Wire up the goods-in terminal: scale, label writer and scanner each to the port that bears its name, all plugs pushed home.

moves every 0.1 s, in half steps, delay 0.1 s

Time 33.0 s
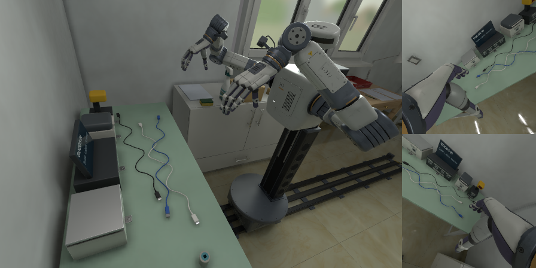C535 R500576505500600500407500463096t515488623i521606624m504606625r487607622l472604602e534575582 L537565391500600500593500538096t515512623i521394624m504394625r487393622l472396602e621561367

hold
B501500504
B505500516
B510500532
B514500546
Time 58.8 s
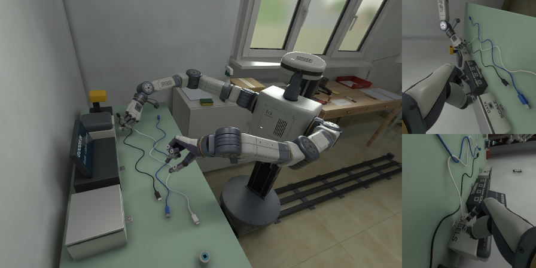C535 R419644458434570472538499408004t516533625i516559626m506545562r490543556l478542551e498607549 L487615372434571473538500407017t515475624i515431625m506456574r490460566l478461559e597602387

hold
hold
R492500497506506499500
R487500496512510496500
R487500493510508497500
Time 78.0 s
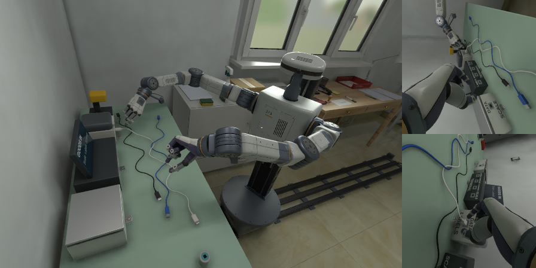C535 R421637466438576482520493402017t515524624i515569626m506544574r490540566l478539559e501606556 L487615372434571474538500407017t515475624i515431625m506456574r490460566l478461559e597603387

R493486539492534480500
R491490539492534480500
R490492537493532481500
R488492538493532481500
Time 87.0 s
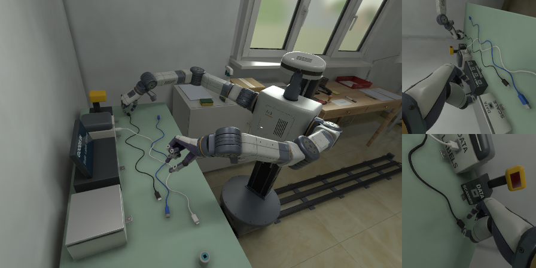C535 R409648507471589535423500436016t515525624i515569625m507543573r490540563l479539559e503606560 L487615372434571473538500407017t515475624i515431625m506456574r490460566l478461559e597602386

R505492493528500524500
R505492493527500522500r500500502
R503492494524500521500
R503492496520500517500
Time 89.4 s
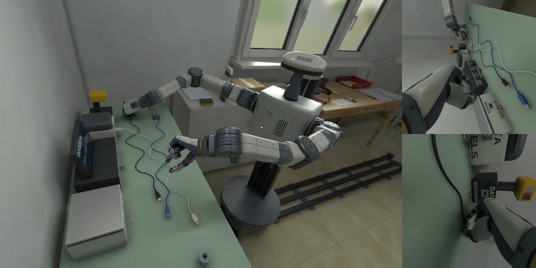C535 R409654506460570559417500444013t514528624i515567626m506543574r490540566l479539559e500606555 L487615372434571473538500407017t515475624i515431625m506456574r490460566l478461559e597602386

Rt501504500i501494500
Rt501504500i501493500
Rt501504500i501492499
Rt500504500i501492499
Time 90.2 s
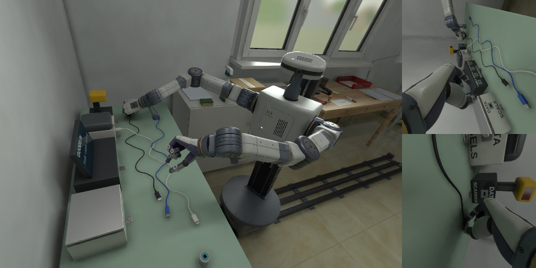C535 R409654506460570558417499444004t515533625i516560626m506543574r490540566l479539559e500606555 L487615372434571473538500407017t515475624i515431625m506456574r490460566l478461559e597602386

Rl501501497
Rt502518494i504480493m500500497r500500497l501501498
Rl500500498
Rm500500497r499500497l500500498
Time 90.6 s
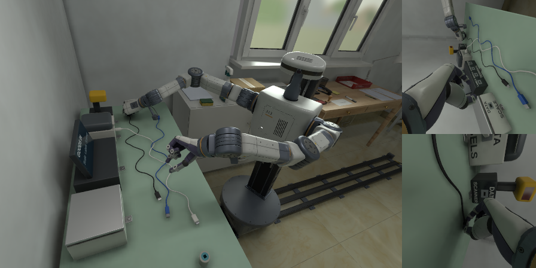C535 R409654506460570558417499444002t515534624i516559626m506543570r491541562l479540556e500606555 L487615372434571473538500407017t515475624i515431625m506456574r490460566l478461559e597602386

Ri502480492m500500497r499500497l500500498
hold
Rt503517494m501500497r500501497l500501498
hold
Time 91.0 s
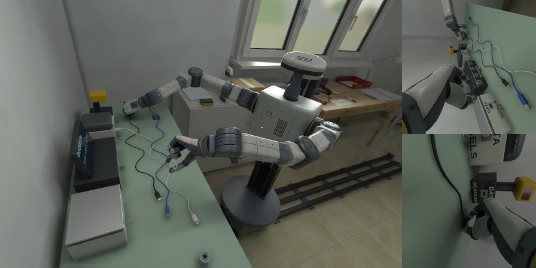C535 R410654506460570558417499444002t514534624i516559626m506544567r490540559l479540554e500606555 L487615372434571473538500407017t515475624i515431625m506456574r490460566l478461559e597603386

Rm500500497l500501498
R499504503502498499500
R499494503502492499500m500501498r500501499
R502482504499484498500
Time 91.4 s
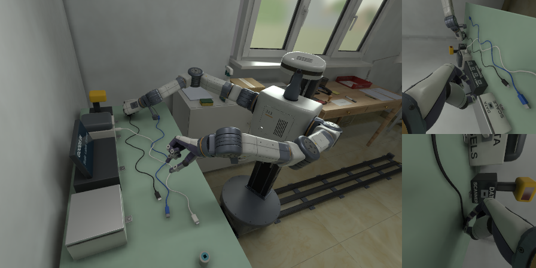C535 R410654506459570558418500443003t515534624i516559626m506544564r490541557l478541552e501606556 L487615372434571473538500407017t515475624i515431625m506456574r490460566l478461559e597602386

R504470503496474497500t503515495i503484494m500501499l500501499
R507468501495468496500t503510497i502489496r500501499
R506470499495464496500t502508498i501491497
R505476497495464494500
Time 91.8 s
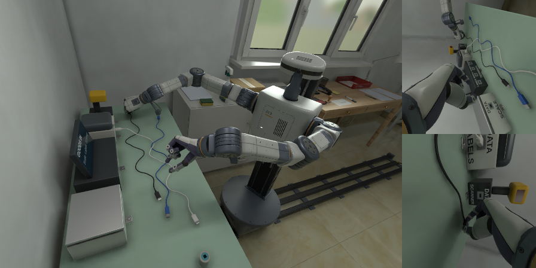C535 R410649506451572549430500429004t516533624i516559626m507545563r490542556l478542551e505609563 L487615372434571474538500407017t515475624i515431625m506456574r490460566l478461559e597602386

R507478496494464492500
R507478496494466492500
R508478494495464494500
R509482491496464493500
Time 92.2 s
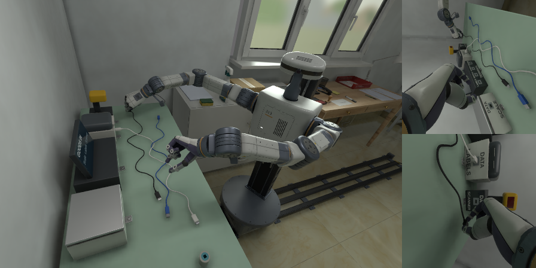C535 R411644504444576532450500414004t516533625i516559626m507545563r490543556l478542551e507611568 L487615372434571474538500407017t515475624i515431625m506456574r490460566l478461559e597602386

R507486487497464495500
R506490486499464498500
R505492484500464500500
R505496484501464502500
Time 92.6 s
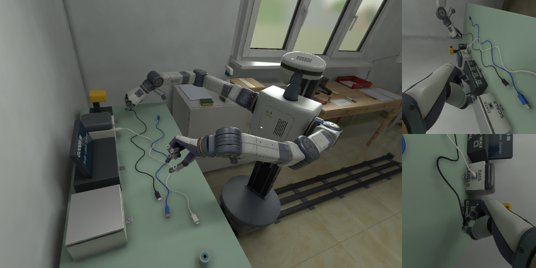C535 R413641501440578516473500404004t516533625i516559626m507545563r490543556l478542551e508611569 L487615372434571473538500407017t515475624i515431625m506456574r490460566l478461559e597602386

R502500483501464506500
R500502482500462509500
R495504482500464509500
R491506482500464509500
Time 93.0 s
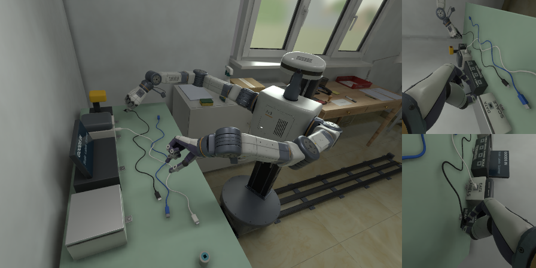C535 R413641497435576501499500400004t516533625i516559626m507545563r490543556l478542551e507611568 L487615372434571473538500407017t515475624i515431625m506456574r490460566l478461559e597602386

R487508484500464509500t500510497i501492497
R485508488497464508500
R480508488498464505500
R478508489498464505500
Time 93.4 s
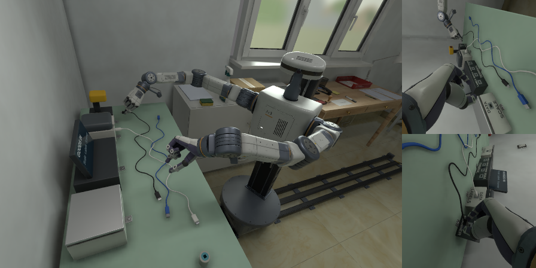C535 R410643493432572483523499403004t515533624i516560626m507545563r490543556l478542551e504610563 L487615372434571473538500407017t515475624i515431625m506456574r490460566l478461559e597602386

R478506489499474503500e479488455
R481506490499486503500e483486464
R487502493e492494480
hold
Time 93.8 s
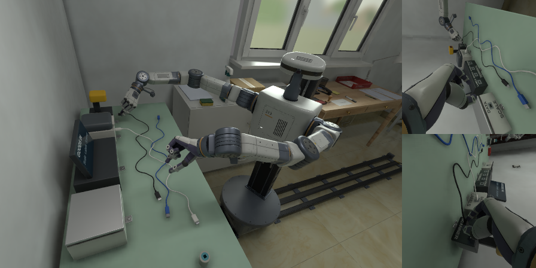C535 R406644491434570472538499408004t515533624i516560626m507545563r490543556l478542551e500608555 L486615372434571473538500407017t515475624i515431625m506456574r490460566l478461559e597603387

hold
hold
hold
R495500498500498500500
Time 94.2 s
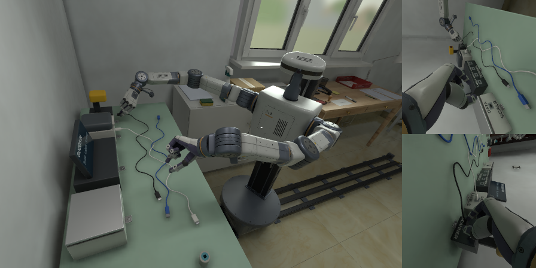C535 R406644491434570473538500408004t515533624i516560626m507545563r490543556l478542551e500608555 L487615372434571473538500407017t515475624i515431625m506456574r490460566l478461559e597602387

R491500496
R488500495
R491500496
R492500497
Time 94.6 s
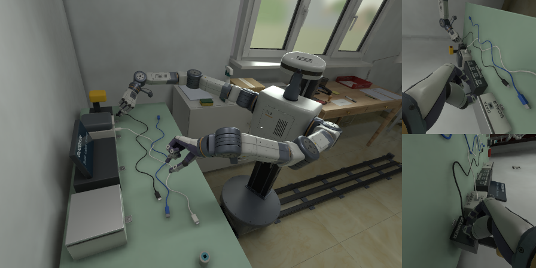C535 R404644490435570472539500408004t515533624i516560626m507545563r490543556l478542551e499608552 L487615372434571473538500407017t515475624i515431625m506456574r490460566l478461559e597602387

R492500497
R491500496
R489502497
R490502498t500510497i502489497
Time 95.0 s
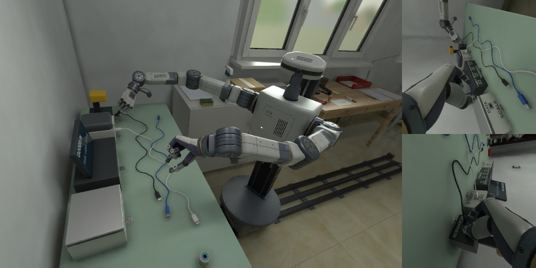C535 R402644489435570472539500408003t516534624i515560626m507545563r490543556l478542551e498608549 L487615372434571473538500407017t515475624i515431625m506456574r490460566l478461559e597602387

Rt499512496i502486496
Rt499513496i503484495
Rt499514495i503482494
Rt499516495i503480493
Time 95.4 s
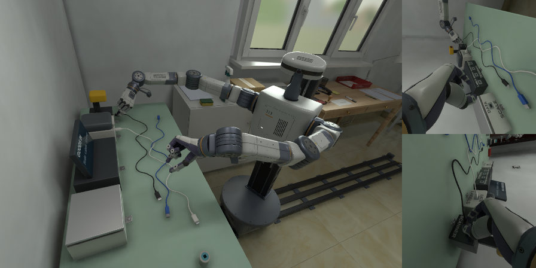C535 R402644489435570472539500408003t517535624i516560626m506545563r490543556l478542551e498608549 L487615372434571473538500407017t515475624i515431625m506456574r490460566l478461559e597602387

Rt499517494i503480492
hold
hold
R496502500
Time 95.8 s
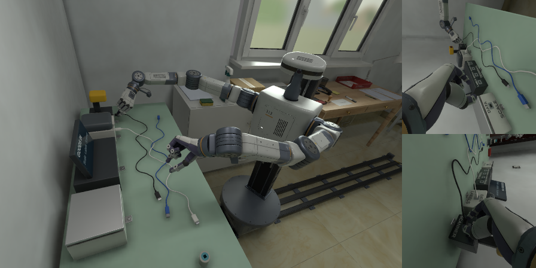C535 R402644489435570472539499408003t517535624i517560626m506545563r490543556l478542551e498608549 L487615372434571473538500407017t515475624i515431625m506456574r490460566l478461559e597602387

R499502498
R498502501
R496502505
R496502502
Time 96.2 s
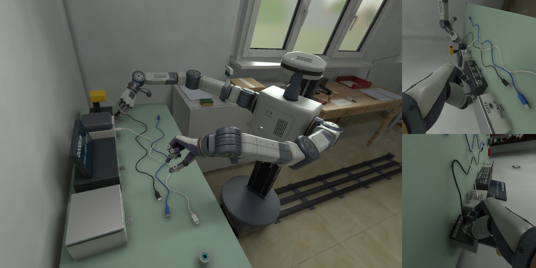C535 R402644490435570472539500408003t515535624i517560626m506545563r490543556l478542551e498608550 L487615372434571473538500407017t515475624i515431625m506456574r490460566l478461559e597602387

R495502498
R492502497
R489504497e493508486
R489504497e494512488
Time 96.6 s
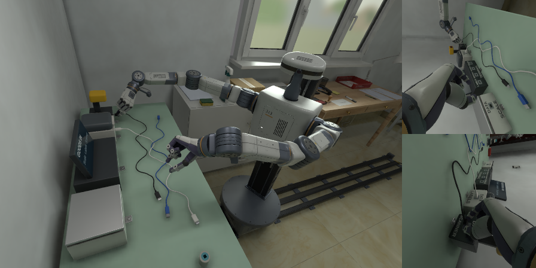C535 R402644490435570472539499408002t515535624i518560626m506545563r490543556l478542551e498609548 L487614372434571473538500407017t515475624i515431625m506456574r490460566l478461559e597602387

Re496512493
hold
hold
hold
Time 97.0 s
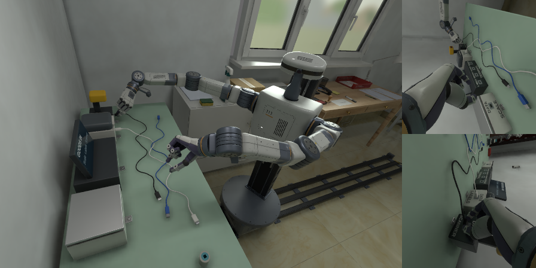C535 R402643489435570472539499408003t516535624i518560626m506545563r490543556l478542551e497610548 L487614372434571473538500407017t515475624i515431625m506456574r490460566l478461559e597602386

R490506498t503525490i503473488
R487506498t503527488i504471486
R483506498
R480506497t503527488
R478508498t502527488
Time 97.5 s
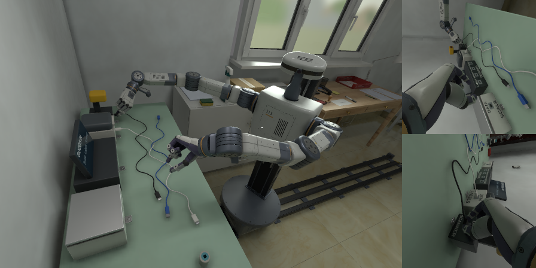C535 R401643489435570471540499408002t517535624i516560626m506545563r490543556l478542551e497610546 L487614372434571473538500407017t515475624i515431625m506456574r490460566l478461559e597602386

R476508497
R476508497i506469486
R478510496
R484508499
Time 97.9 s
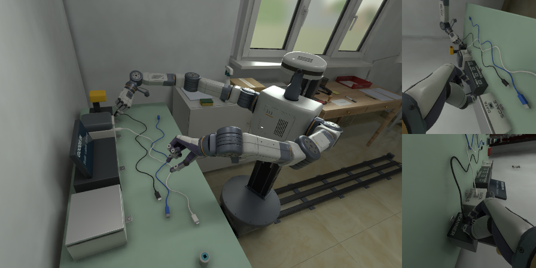C535 R399644488435570471540499408001t519536623i515560626m506545563r490543556l478542551e495610542 L487615372434571473538500407017t515475624i515431625m506456574r490460566l478461559e597602386

R486508503
hold
Rt499524490i506468485
R488508502
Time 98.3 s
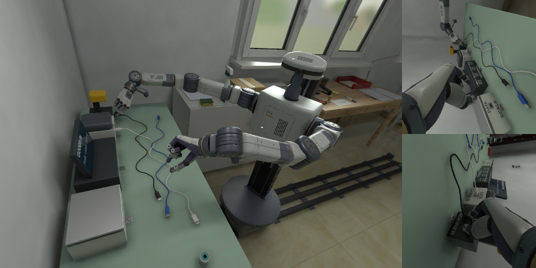C535 R399644488435570471540499408001t520538623i515561626m506545563r490543556l478542551e495611541 L487614372434571473538500407017t515475624i515431625m506456574r490460566l478461559e597602386

hold
hold
hold
hold
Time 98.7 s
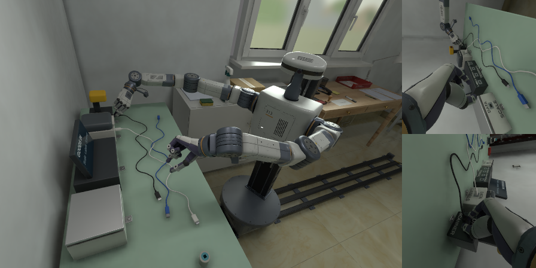C535 R398644488435570471540499408001t520537623i516561626m506545563r490543556l478542551e495610541 L487614372434571473538500407017t515475624i515431625m506456574r490460566l478461559e597602386

R492506502
R495504503
R496504502
R498502501
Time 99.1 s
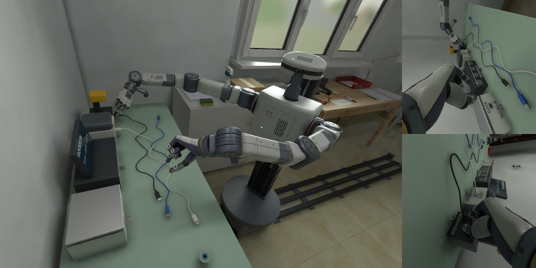C535 R399644488435570471539499408001t519537623i516561626m506545563r490543556l478542551e495610543 L487615372434571473538500407017t515475624i515431625m506456574r490460566l478461559e597602386

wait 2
Rt499519492i505475489
Rt499507498i501491498
Rt500499500i500501500
Rt500497500i500503500
Rt500495500i500504499
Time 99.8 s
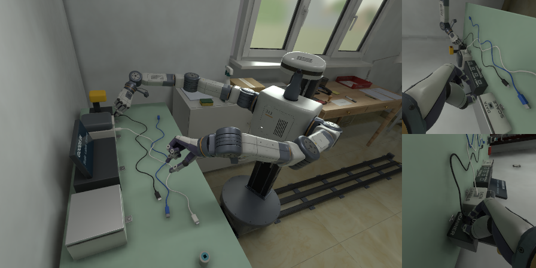C535 R399644488435570472539500408003t519536624i515563627m506545563r490543556l478542551e496610543 L487615372434571473538500407017t515475624i515431625m506456574r490460566l478461559e597602386

Rt498493501i500503499m500499505r500500503l500498503
Rt497495501m500499504r500499503l501497505
Ri500501499m500499508r500498507l501497505
R503500501t498499500r500499503l501499505
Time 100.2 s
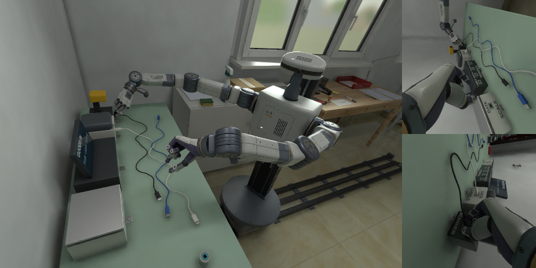C535 R398644488434570472539500408011t517529624i515567626m507544566r490542558l478540554e496610543 L487615372434571473538500407017t515475624i515431625m506456574r490460566l478461559e597602386

R513502504t498500500i500498500
R526504507502502499500m500500502r500500502l500500503
R535506507m500500502
R534504505m500500502
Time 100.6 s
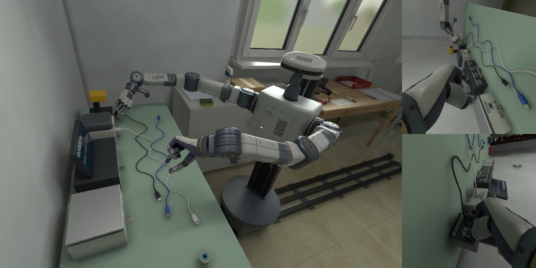C535 R402644489434571473538500408010t515529624i515565625m507543571r490541562l479539558e498611550 L487615372434571474538500407017t515475624i515431625m506456574r490460566l478461559e597602386

R522504504m500500502r500500502
hold
Rr500500502
hold
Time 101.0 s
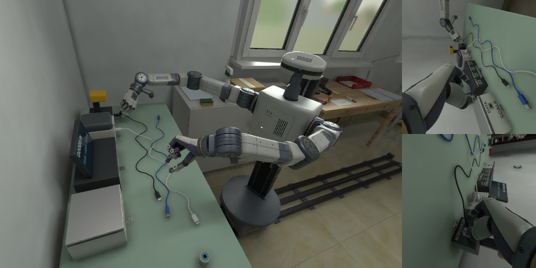C535 R405645490434571473538500408010t515529624i515565625m507543574r490541565l478539559e500611554 L487615372434571473538500407017t515475624i515431625m506456574r490460566l478461559e597602386

Rr500499501
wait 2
R502500499t500505500i500495500
hold
R503498501t500505500i500495500
Rt500505500i501494500
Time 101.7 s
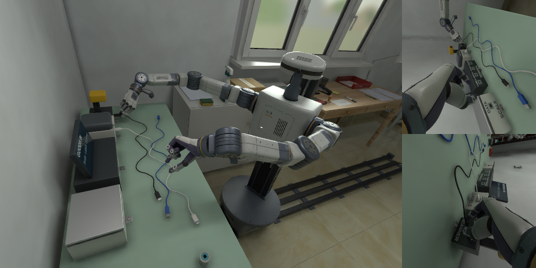C535 R406645490434571473538500408004t515533624i515561626m507543574r490540566l478539559e500611555 L487615372434571473538500407017t515475624i515431625m506456574r490460566l478461559e597602386

Rt500504500i501495500
Rt500505500i501494500
Rt500505500i501494500
Rt500501500i500497500
